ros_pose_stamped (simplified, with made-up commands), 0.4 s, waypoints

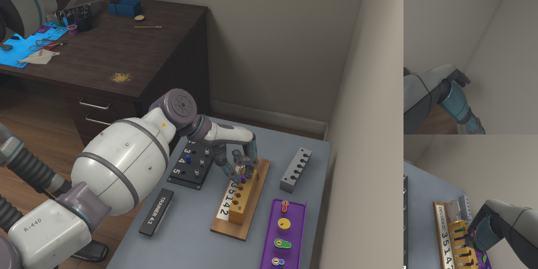R 782 18 933, 32 -27 -91, 79 61 10, 2, tips 21 41 153, 24 72 155, 9 56 79. L 614 532 1297, 78 -27 -57, -23 -96 14, 119, tips 21 13 152, 30 -130 154, 6 -130 154. Camera 884 -542 1642, -24 67 -71, 96 28 -6
right_pose: {position: {x: 0.7819, y: 0.0175, z: 0.9325}, orientation: {x: 0.441, y: 0.871, z: -0.048, w: 0.211}}
right_gripper: {position: 0.0023}
right_thumb: {thumb_x: 0.0208, thumb_y: 0.0411, thumb_z: 0.1531}
right_index: {index_x: 0.0242, index_y: 0.0719, index_z: 0.1552}
right_middle: {middle_x: 0.0089, middle_y: 0.0558, middle_z: 0.0791}
left_pose: {position: {x: 0.6136, y: 0.5316, z: 1.2965}, orientation: {x: 0.883, y: -0.071, z: 0.450, w: 0.115}}
left_gripper: {position: 0.1190}
left_thumb: {thumb_x: 0.0214, thumb_y: 0.0135, thumb_z: 0.1519}
left_index: {index_x: 0.0299, index_y: -0.1296, index_z: 0.1536}
left_middle: {middle_x: 0.0058, middle_y: -0.1301, middle_z: 0.1545}

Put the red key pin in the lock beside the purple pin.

right_gripper: {position: 0.0107}
right_thumb: {thumb_x: 0.0213, thumb_y: 0.0355, thumb_z: 0.1531}
right_index: {index_x: 0.0231, index_y: 0.0794, index_z: 0.1546}
right_middle: {middle_x: 0.0089, middle_y: 0.0548, middle_z: 0.0863}
left_pose: {position: {x: 0.6135, y: 0.5316, z: 1.2965}, orientation: {x: 0.883, y: -0.070, z: 0.449, w: 0.115}}
